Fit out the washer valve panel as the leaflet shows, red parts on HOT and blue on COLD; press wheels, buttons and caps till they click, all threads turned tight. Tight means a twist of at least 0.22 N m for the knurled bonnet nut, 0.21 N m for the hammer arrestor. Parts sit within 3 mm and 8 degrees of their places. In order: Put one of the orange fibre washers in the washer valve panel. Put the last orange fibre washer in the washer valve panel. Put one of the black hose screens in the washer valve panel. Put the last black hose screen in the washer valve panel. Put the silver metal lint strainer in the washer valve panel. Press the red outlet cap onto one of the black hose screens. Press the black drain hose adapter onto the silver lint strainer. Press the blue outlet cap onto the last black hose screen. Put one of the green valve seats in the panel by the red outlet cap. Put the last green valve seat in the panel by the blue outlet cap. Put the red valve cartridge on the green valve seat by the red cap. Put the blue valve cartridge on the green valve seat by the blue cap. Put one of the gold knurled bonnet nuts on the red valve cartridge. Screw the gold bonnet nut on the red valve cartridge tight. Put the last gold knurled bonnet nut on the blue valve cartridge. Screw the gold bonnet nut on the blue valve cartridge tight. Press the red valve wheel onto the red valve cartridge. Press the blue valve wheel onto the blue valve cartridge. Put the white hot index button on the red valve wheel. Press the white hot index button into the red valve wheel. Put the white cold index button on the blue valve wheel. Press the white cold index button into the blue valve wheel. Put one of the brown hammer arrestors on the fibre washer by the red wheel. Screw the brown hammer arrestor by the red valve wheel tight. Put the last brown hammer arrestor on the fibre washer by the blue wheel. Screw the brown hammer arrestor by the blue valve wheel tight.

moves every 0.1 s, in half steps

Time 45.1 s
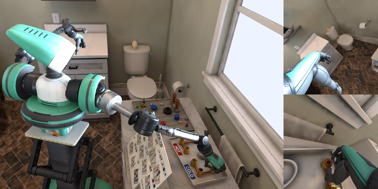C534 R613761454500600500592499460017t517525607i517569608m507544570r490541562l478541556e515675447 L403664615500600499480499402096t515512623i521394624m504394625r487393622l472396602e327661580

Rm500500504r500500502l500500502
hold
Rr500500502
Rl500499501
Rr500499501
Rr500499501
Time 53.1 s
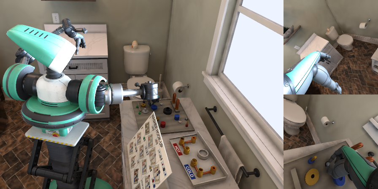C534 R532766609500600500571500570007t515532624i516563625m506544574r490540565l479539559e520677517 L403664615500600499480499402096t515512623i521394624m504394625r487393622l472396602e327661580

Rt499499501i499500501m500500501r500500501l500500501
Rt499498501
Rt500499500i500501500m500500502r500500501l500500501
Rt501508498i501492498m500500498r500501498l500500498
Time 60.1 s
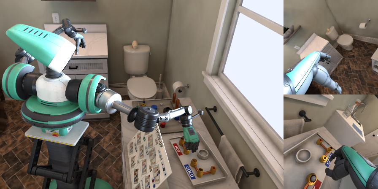C534 R584743475500600500534500406015t515526624i515568625m506543574r490540566l478540559e515667446 L402664615500600499480499402096t515512623i521394624m504394625r487393622l472396602e327661580

R519468409500544500500e487500483
R519478411500542500500e494504492
R516492421500534500500
R514506435500526500500
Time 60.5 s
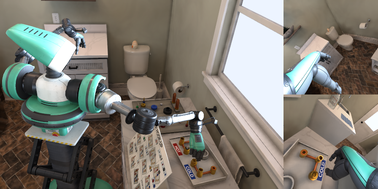C534 R587739457500600501506501400015t515526624i515568625m506543574r490540566l478540559e513668443 L403664615500600499480499402096t515512623i521394624m504394625r487393622l472396602e327661580

R510520454498518500500
R505522476498510500500
R502516492
hold
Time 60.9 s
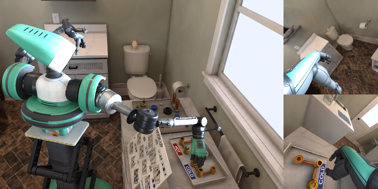C534 R589743452499600500500500400015t515526624i515568625m506543574r490540566l478540559e514669445 L403664615500600499480499402096t515512623i521394624m504394625r487393622l472396602e327661580

R500500500500500498500
hold
hold
B504500506
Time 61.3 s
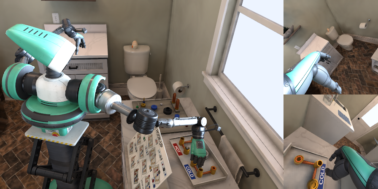C534 R589743452500600500500500400015t515526624i515568625m506543574r490540566l478540559e514669445 L402664615500600499480499402096t515512623i521394624m504394625r487393622l472396602e327661580

B512500519
B522499534
B530499544
B533500549
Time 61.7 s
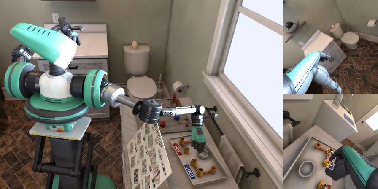C534 R594744483500600501511500401015t515526624i515568625m506543574r490540566l478540559e520669463 L391663625500600500491500400096t515512623i521394624m504394625r487393622l472396602e321661581

B531500547
B525500538
B516500524
B507500512
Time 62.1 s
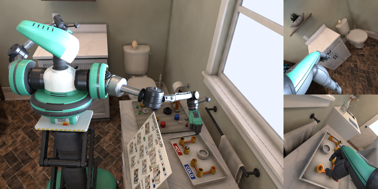C534 R595743513500600500520499402015t515526624i515568625m506543574r490540566l478540559e524669489 L379664634501600499501499400096t515512623i521394624m504394625r487393622l472396602e313661583

B507498513
B516495525
B526494540
B532493548
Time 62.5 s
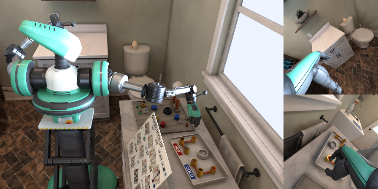C534 R597744536500600501529501404015t515526624i515568625m506543574r490540566l478540559e527669504 L371663637500600500510500401096t515512623i521394624m504394625r487393622l472396602e309661582

B533493549
B528494543
B519496531
B509498515
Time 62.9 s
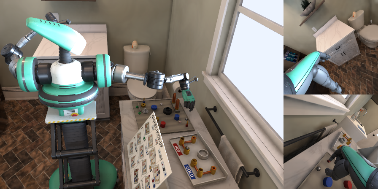C534 R594743572500600500540499408015t515526624i515568625m506543574r490540566l478540559e529669533 L358664646501600499521499402096t515512623i521394624m504394625r487393622l472396602e303661582

hold
hold
hold
hold
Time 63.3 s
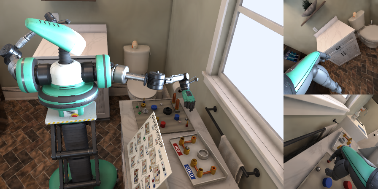C534 R594743570500600500540500408015t515526624i515568625m506543574r490540566l478540559e529669534 L358663644501600500521500402096t515512623i521394624m504394625r487393622l472396602e303661582

hold
hold
hold
hold
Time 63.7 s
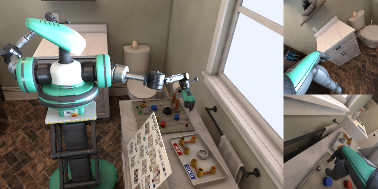C534 R594743571500600500540500408015t515526624i515568625m506543574r490540566l478540559e529669534 L358664645501600499521499402096t515512623i521394624m504394625r487393622l472396602e303661582

R490506497
R483518498500502500500
R492544503500504500500
R504566504499504502500
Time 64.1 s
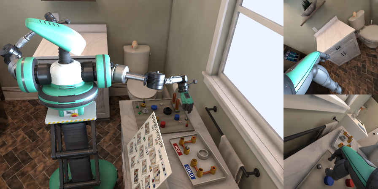C534 R592750571500600500538500408015t515526624i515568625m506543574r490540566l478540559e529670535 L358664645501600500521499402096t515512623i521394624m504394625r487393622l472396602e303661582

R510560503499504502500
R506542501
R500520500
hold
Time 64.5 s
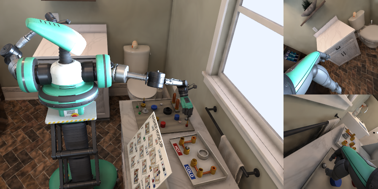C534 R593758571500600500537500407015t515526624i515568625m506543574r490540566l478540559e530672541 L358664645501600499521499402096t515512623i521394624m504394625r487393622l472396602e303661582

hold
hold
R501518498
R501534498t500502500i500498500
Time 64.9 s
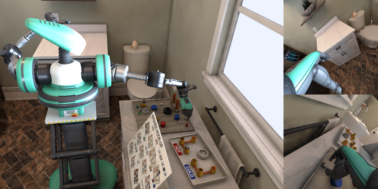C534 R593761571500600500537500407015t515526624i515568625m506543574r490540566l478540559e530673542 L358664645501600499521499402096t515512623i521394624m504394625r487393622l472396602e303661582

R500534500
R500526500t501506499i501494499m500500499r500500498l501500499
R500514500t500503500i500497500m500500501r500501500l501499500
Rt500502500i500497500m500501500r500500499
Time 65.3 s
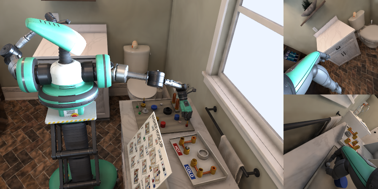C534 R593766571500600500537500407008t515530624i516563625m506543574r490540565l479539559e530674545 L358664645501600499521499402096t515512623i521394624m504394625r487393622l472396602e303661582

Rt499498501i499501501m500500501r500500501
Rt500500501i500499500
Rt501506499i501494498m500500498r500500499l500501499
Rt500504500i500495500m499500500r500500501l500500501
Rt500505500l500500501
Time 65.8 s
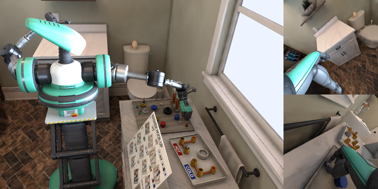C534 R593766571500600500537500407004t515533624i516560625m506543573r490540566l479539559e530674545 L358664645501600499521499402096t515512623i521394624m504394625r487393622l472396602e303661582

Rt500500501i500499501m500500501r500500501
Rt500498500i501495500
Rt500502499i501497499
Rt500507498i501493498m500500498r500500497l500501498
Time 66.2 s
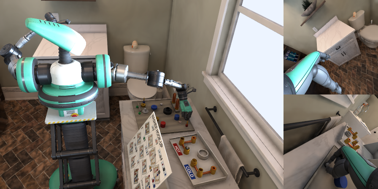C534 R593766571500600500537500407004t515532624i516557625m506543574r490540566l479539560e530674545 L358664645501600499521499402096t515512623i521394624m504394625r487393622l472396602e303661582

Rt500507498i500497498m500500497l501500497
Ri500496499m500500497r500500497
Rm500500497r500500497l500500497
Rt501505499m500500497r500500497
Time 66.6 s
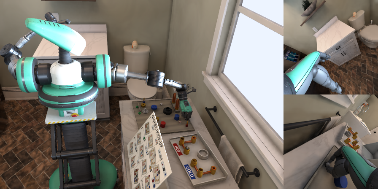C534 R593766571500600500537500407002t515534624i516558626m506544570r490540562l479539556e530674545 L358664645501600499521499402096t515512623i521394624m504394625r487393622l472396602e303661582

Ri501494498m500500497
R500496500m500500497r500501498l500501498
R499480497t501506499i501494498m500500497r500501498
R499458497500498500500t501507498
